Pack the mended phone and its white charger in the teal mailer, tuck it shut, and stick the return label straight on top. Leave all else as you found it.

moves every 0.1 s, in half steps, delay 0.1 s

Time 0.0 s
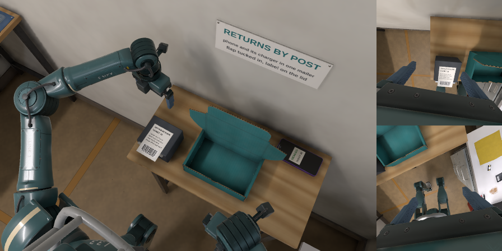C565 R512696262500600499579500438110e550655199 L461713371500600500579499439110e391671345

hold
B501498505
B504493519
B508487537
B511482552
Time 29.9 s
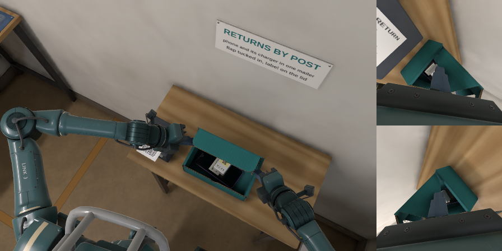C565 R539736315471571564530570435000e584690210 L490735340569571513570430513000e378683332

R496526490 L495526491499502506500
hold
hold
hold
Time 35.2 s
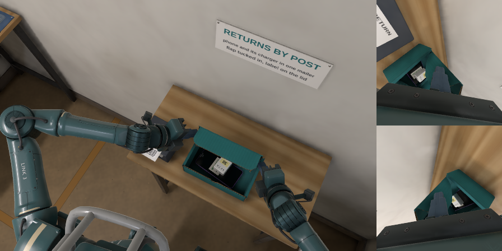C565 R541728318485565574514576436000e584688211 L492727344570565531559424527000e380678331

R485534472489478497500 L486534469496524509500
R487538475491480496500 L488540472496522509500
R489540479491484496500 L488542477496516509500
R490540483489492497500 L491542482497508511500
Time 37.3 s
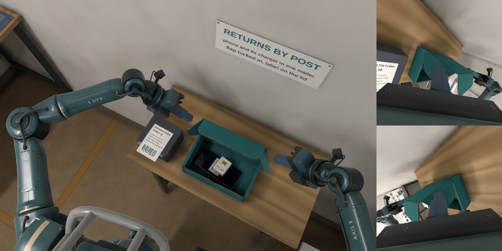C565 R550718323445570545554571455000e583683223 L490718354569570481568429483000e383685333

L500498500502500499500
R499500498
hold
hold
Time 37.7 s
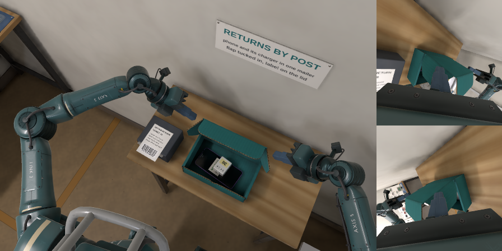C565 R550718324443570544555572457000e583683224 L491719355569570480567428480000e385686334

hold
R490502499 L506500491
R480504498 L513502483
R476502496 L513502480
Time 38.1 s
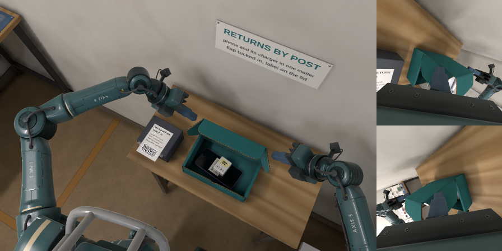C565 R548718324444570544555572457000e583683224 L492719353569570480567428480000e385686334

R479502496 L513502483
R479502501 L514500484
R482502504 L516500488
R482502509 L517500490
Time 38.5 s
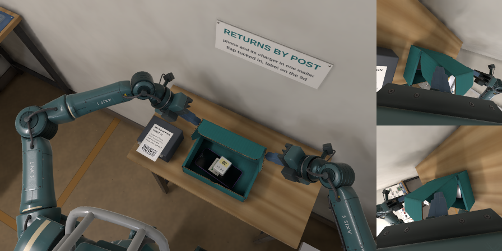C565 R544718324444570544555572457000e583683224 L495719350569570480567428480000e386685334

R484502508 L517500490
R487502506 L514500492
R489502505500498500500
hold
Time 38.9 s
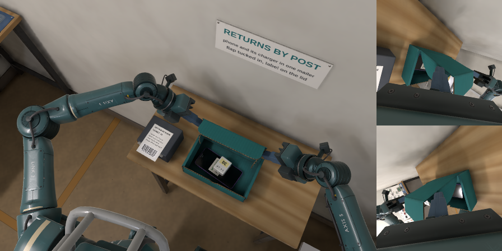C565 R543718324444570545555571456000e583682225 L496719349569570481568429481000e388685334

hold
R483508492 L504508479e494496499
R476516477500496500500 L497514464500502500500
R473522472 L493522458498504501500
R474528474498494501500 L494526459498506501500
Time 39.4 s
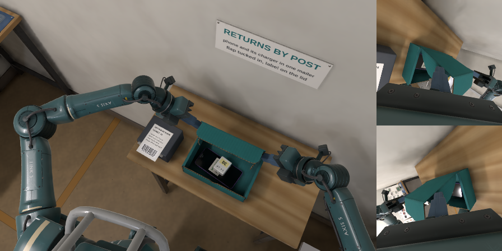C565 R541719322445570544555571457000e583683223 L495720347569570481568429480000e386684334

R475532475497494499500 L495530461
R477532479 L497532464497506502500
R482526490 L501526476
R488516500497496502500
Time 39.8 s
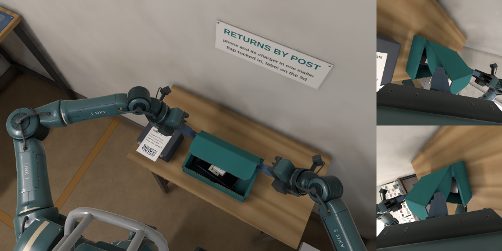C565 R538723315444571543557570458000e584685218 L491724340568571480567429479000e381685333

L510512494498502501500
hold
R493508507
R491510505 L509512492
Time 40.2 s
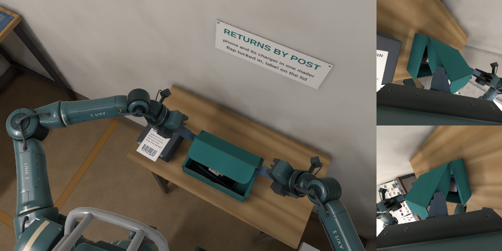C565 R538724315444571542557570458000e584685218 L491725339567571480567429478000e381685333

R488520496500498500500 L505522485498504501500
R483532487499496498500 L500534477498506501500
R481538484497494499500 L500540474499506503500
R481538484498492501500 L500538474499506503500
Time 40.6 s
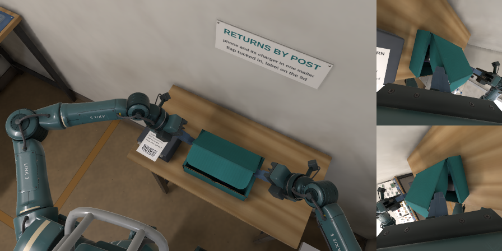C565 R536728312444572541559569458000e584686217 L489728337567571478568430477000e380687333

R483538484498492501500 L499538475498508501500
R484538489498492501500e500502504 L501540478498508501500e504512502
R485540491498492501500 L503540482498508501500
R488538491499492498500 L504538483498508501500
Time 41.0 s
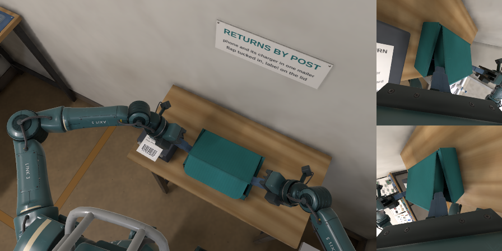C565 R534736309442572538561569461000e584688215 L488736333564573476568431474000e379689333

R491526496 L504524488
R491510501
L506502494
hold
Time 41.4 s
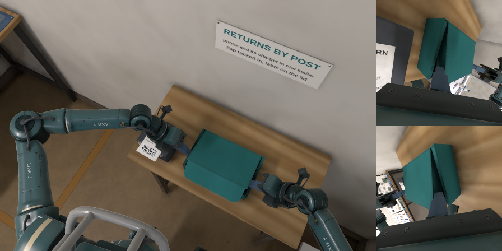C565 R534740308442573536562568462000e584689216 L488740332563573474568432472000e379691333

hold
R515488498 L488490496504502500500
R537470496 L471478492511502498500
R554446511498500501500 L472470473521502499500
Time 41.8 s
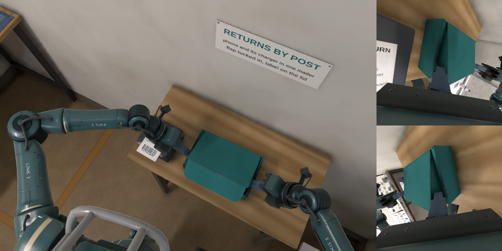C565 R536738307442573536562568462000e584689215 L486739331563574476567432470000e378690333

R556428534496502500500 L482468452531500500500
R541422552492506498500e494460551 L499464444536500501500e499430487
R520430563489510497500e489450566 L512462443537500503500
R478460567483516496500 L537458449535500504500
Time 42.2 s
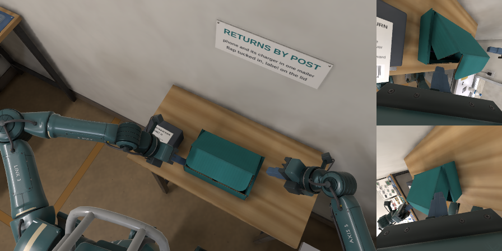C565 R546722315443575534561566457000e584685219 L483731321563577494567442455000e373680329

R439494566478520495500 L558456457533502503500
R419512564475522494500 L575454461532502502500
R416518559478522495500e461460590 L578454463530500503500e608430481
R419518552481520495500e456464581 L576456467528500504500
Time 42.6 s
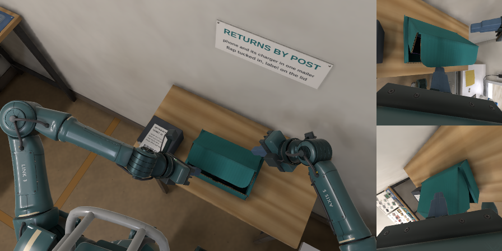C565 R533721330451582528556555438000e578675238 L496721311561578513568456441000e390664328

R433514544485518495500e458472568 L563462473525500503500
R461510524491510496500e475486539 L536478482
Re493496511 L510492494504500500500
hold
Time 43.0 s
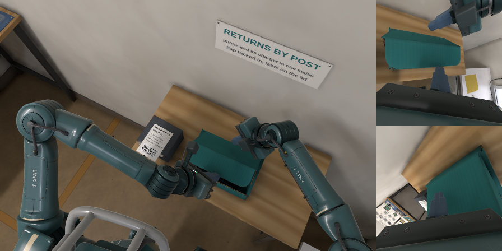C565 R521723337456587524551546427000e570669253 L507715306559577524569467436000e408653322

R500500500 L500502500
R499502498 L503500501
R495508491501498502500 L508494502500498500500
R491514482500496500500 L511490503500496500500
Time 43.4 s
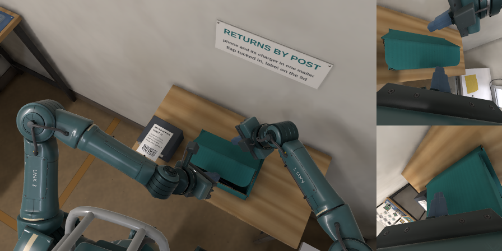C565 R521724337456586525551547428000e570669253 L508715306560576525569467436000e408653322

R491516477500496500500 L507504500
R489518479 L501522497
R490520480 L498540492
R490518480 L495550489
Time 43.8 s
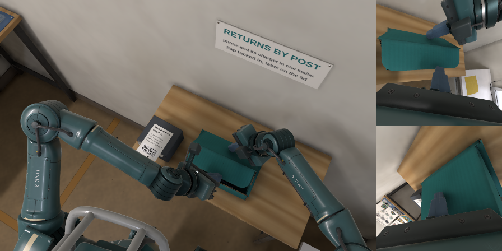C565 R519727332455586524552547429000e572670251 L509717306559576526570467437000e411653322

R492518484 L495558491
R493516485 L498558497
R496514490 L502556508
R499508494 L509548518
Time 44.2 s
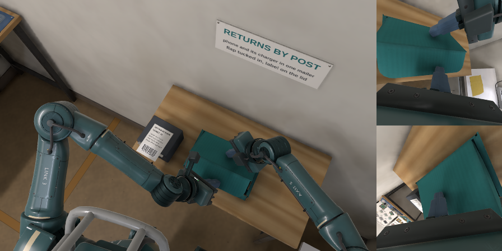C565 R517731329455586524552547429000e573671249 L508729305559576526570467437000e414658325

R500506496 L512536523
L511524526e505512504
R499504498e497494499 L509514523
R499504498 L510508520
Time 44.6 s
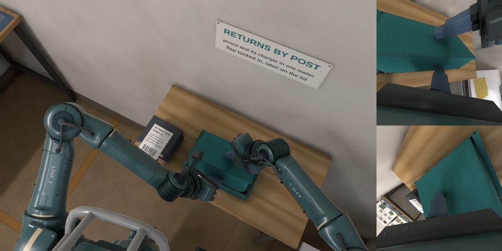C565 R517732328455586524552547429000e573672248 L511736309559576525570467437000e417664327

L506504513
hold
hold
R498506497 L500504504
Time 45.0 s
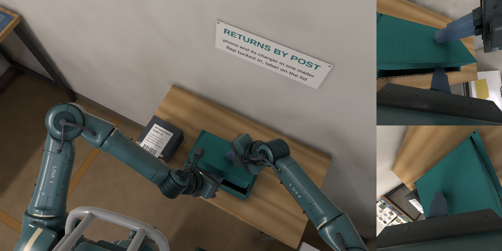C565 R517732328455586524552547429000e573671248 L511737311559577525570467437000e417665327

R497512495 L500510504
R495518491 L500514500
R495520491 L497514495
R494524490 L493508485
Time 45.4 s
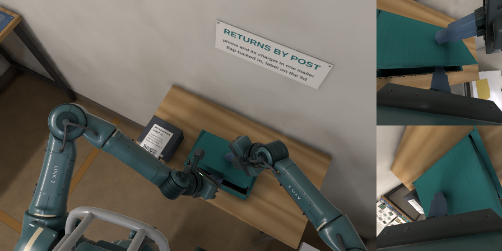C565 R517734327456586524552547429000e573671248 L511740311559577525570467437000e418666328

R494528490 L489498479
R495530491 L485488472
R496528493 L485482467
R498522497 L487482471
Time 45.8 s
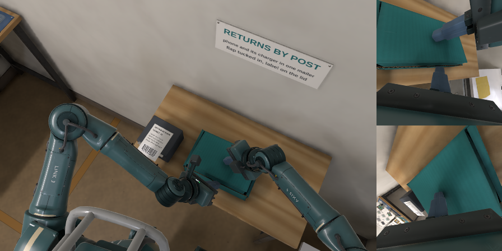C565 R516739326456586524552547428000e574673248 L508739305559576526570467437000e418666328

R498520497 L490486480
R498518497 L495492491
R499514498
R499510498
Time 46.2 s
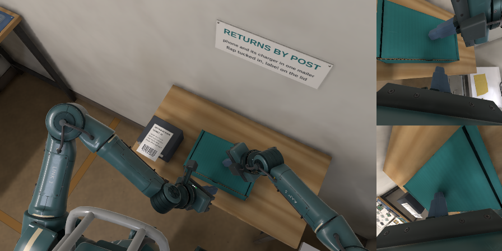C565 R516743325456586524552547429000e574674248 L507737302559576526570467437000e418664327

R499510498
hold
hold
R501476497
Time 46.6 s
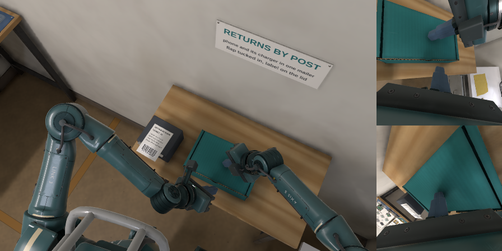C565 R516743325456586524552547429000e574675249 L507737302559576526570467437000e418664327

R503448489e500476481
R515448463e513478449
R526466432e527494422
R532482422e529508414
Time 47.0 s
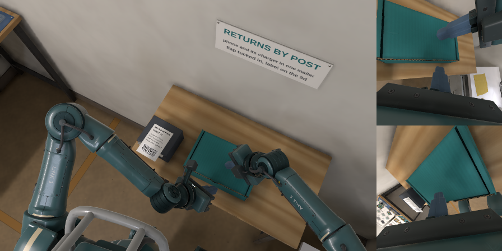C565 R518735319456586524552547429000e575671243 L507737302559576526570467437000e418664327

R526490432e522514425
R514496461e512510458
R504500488500500500500 L500500500
hold
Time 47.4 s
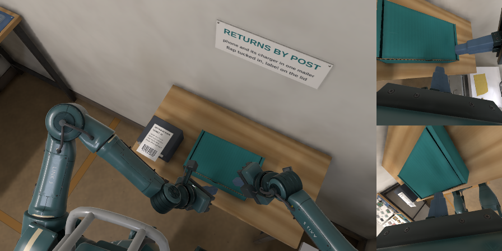C565 R522733307455586524552547429000e580673228 L507737302559576526570467437000e418664327

hold
hold
R500492500e498492501 L500492500e501488497
R500480500e500480500 L500480500e501476497
R500466500e501466502 L500466500e500466500
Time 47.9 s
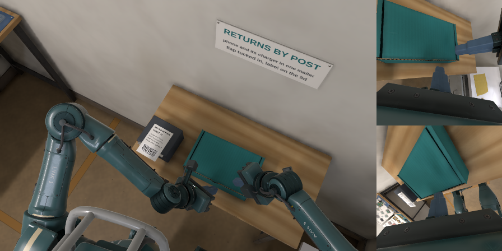C565 R522732307455586524552547429000e580673228 L507736302559576526570467437000e418663326

R500456500e500458500 L500456500e498458501
R500448500e499454498 L500448500e496450498
R500452500e500458500 L500452500e496454498
R501458502e500460500 L500458500e498460501
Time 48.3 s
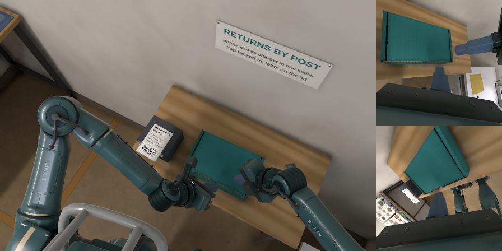C565 R522722307455586524552547429000e580664228 L507727302559576526570467437000e417653326

R501462502e501460502 L500462500e500460500
R500462500e500460500 L500462500e500460500
R499462498e500462500 L500462500e500462500
R500462500e500462500 L500462500e498462501
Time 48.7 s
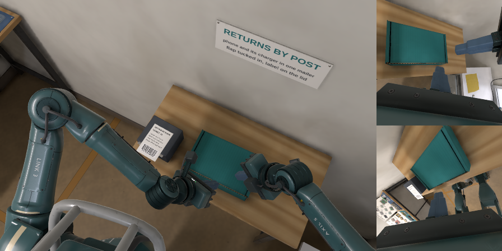C565 R522713307455586524552547429000e580655228 L507718302559576526570467437000e417645326

R500462500e500462500 L500462500e498462501
R500462500e500462500 L500462500e500462500
R500462500e500462500 L500462500e500462500
R500466500e501462502 L500466500e501464502
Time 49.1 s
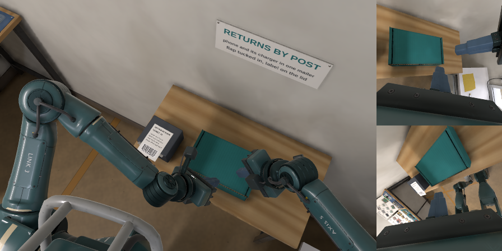C565 R522705307455586524552547429000e580647228 L507709302559576526570467437000e417636326

R500474500e500462504 L500474500e505468504
R500488500 L500488500e504484502
Le500494500
hold
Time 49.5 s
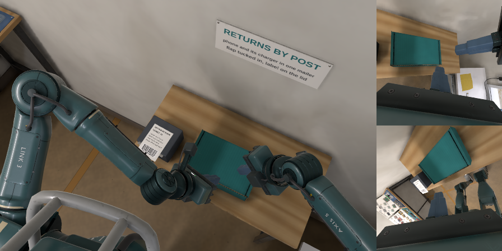C565 R522699307455586524552547429000e580640228 L507703302559576526570467437000e418630326

hold
hold
R502526518504488495500 L488506533497498495500
R506554536509478488500 L475516570495494491500
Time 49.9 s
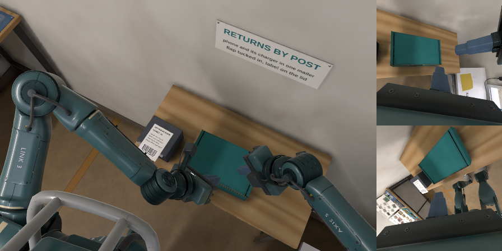C565 R522699307455586524552547429000e580640228 L507703302559576526570467437000e418630326

R505570546509472485500 L468522593494494490500
R506574548510470487500 L466522598493494488500
R508574547512470485500e485522563 L464522597493494488500
R508572547511470484500e481520564 L463522600493494488500
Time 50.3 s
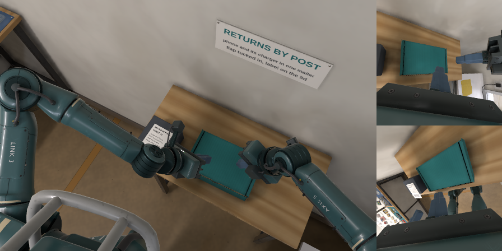C565 R523713317459589522569545444000e578644240 L501707320564573525570459442000e401637332

R507570545509472485500e480526559 L463522600493494488500
R506562541507476489500e483528548 L463522600493494488500
R505536523505486492500 L462522599492492486500
L458524592491492485510
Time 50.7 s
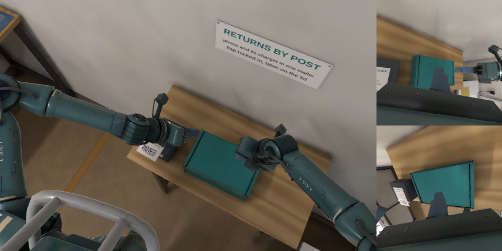C565 R525729327464591519584541463000e574650253 L492713342569568524568449447000e386644332

R500498500502500499500 L446528569486490481508
L439530538483488476508
L436532495480488472500
L437528459479490470513
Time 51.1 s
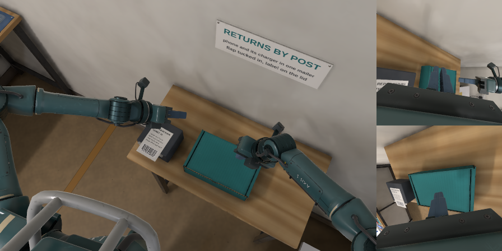C565 R525730327465592520585540466000e574650254 L481719357577560522563434458006e373651330

L437526436478488471500
L440524426478490471506
L446520435480492475500
L452520445482494478500
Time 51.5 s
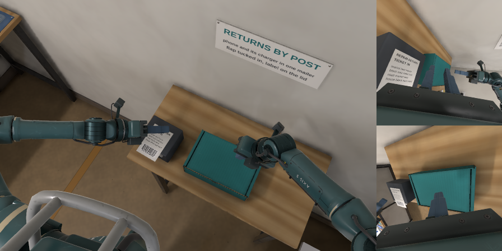C565 R525730327465592520585540465000e574650254 L467725345587545521549417475026e351672318

L456524452482496478500
L452532459478496476500
L446538470476496472500
L446542481475496471503
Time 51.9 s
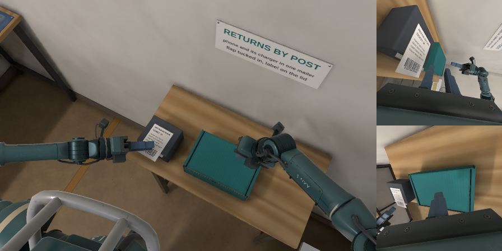C565 R525730327465592520585540465000e574650254 L456730335593533519535407491026e340680305

L446546489473496472500
L445544494474498474500e502506499
L452538494478500476500
L476520499487500487500
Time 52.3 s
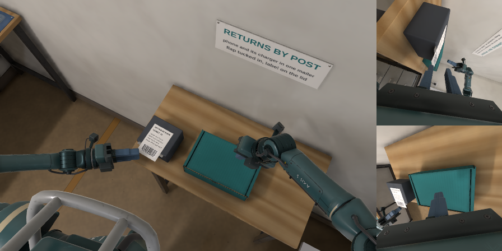C565 R525730327465592520585540465000e574650254 L444740332597516517514402510029e338682301

hold
hold
hold
hold
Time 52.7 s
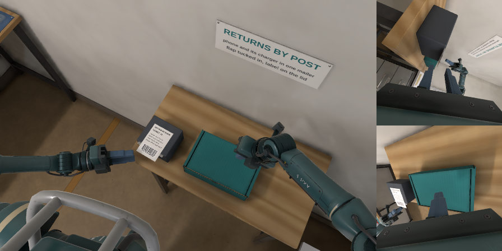C565 R525730327465592520585540465000e574650254 L440743331598511516508402516029e338683301

L519500512
L537500522
L535500523
L525500518
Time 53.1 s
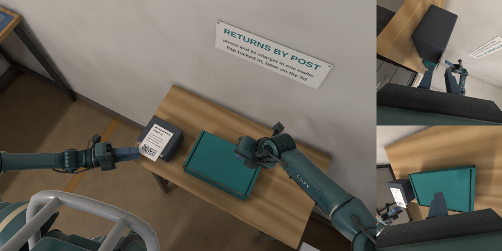C565 R525730327465592520585540465000e574650254 L446742334598511516508402515029e341685303

L512500509
hold
hold
L500500500500500500471
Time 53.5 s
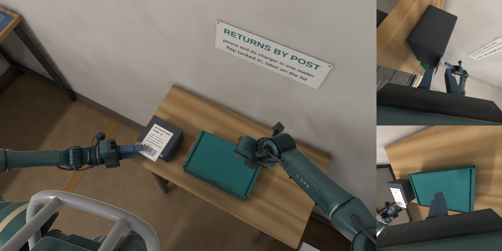C565 R525730327465592520585540465000e574650254 L448743336598511516508402515029e343686305

hold
hold
hold
hold
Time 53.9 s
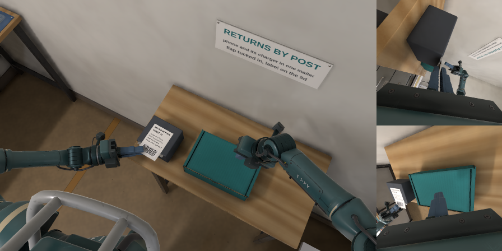C565 R525730327465592520585540465000e574650254 L448743336598511516508402515001e343686305

hold
L500496500
L499476498
L502456496
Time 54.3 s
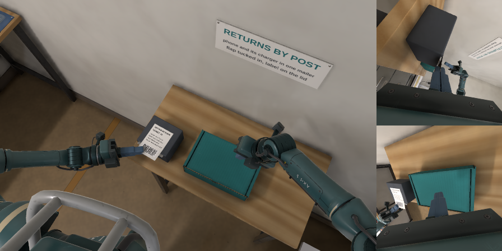C565 R525730327465592520585540465000e574650254 L448742336598511516508402516000e342686305

L517446490
L539446488500498500500
L567468482
L588492479500498500500
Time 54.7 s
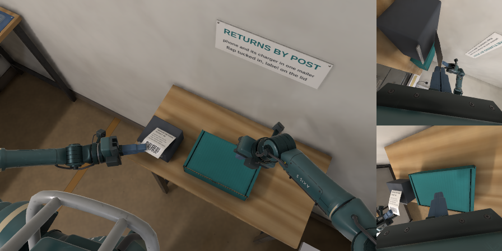C565 R525730327465592520585540465000e574650254 L454731334598511517509402515000e340683304

L595500479502496499500
L592502478
L583504479500496500500
L574502483
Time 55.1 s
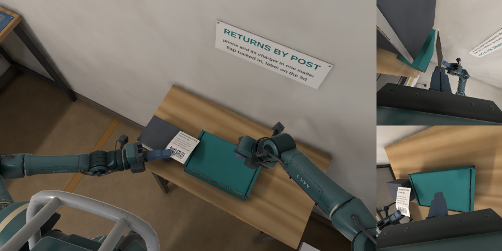C565 R525730327465592520585540465000e574650254 L475731329598511518508401515000e349698306

L569502483
L578502485502496499500
L587504484500494500500
L582504485
